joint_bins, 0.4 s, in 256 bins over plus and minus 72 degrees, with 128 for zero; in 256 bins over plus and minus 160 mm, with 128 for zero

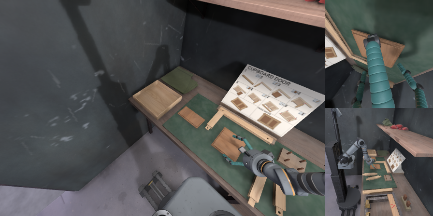R joints 88 -110 40 130 -24 -37 107, 454 94 886, 42 48 -77, -50 -58 -64, 128. Torso joints 764. Base. Camera -8 221 1589, 43 43 -80, 71 -71 0

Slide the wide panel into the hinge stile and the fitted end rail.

130 126 136 125 134 122 124 255 128 128 128 128
